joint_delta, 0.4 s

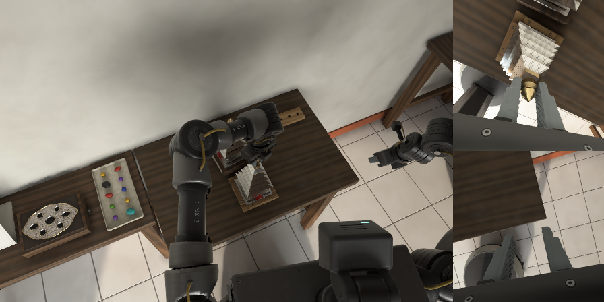R joints 106 68 -115 124 -63 -14 -49, 477 -399 1052, 35 8 -93, 20 -98 0, 36. L joints 101 -3 -114 79 -68 16 21, 547 13 1036, 0 1 -100, 48 -88 0, 20. Torso joints 848. Base. Camera 39 190 2095, 47 -6 -88, -17 -99 -2

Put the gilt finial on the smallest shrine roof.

R499499500497501501499500 L489498495493506493496480 B500500500
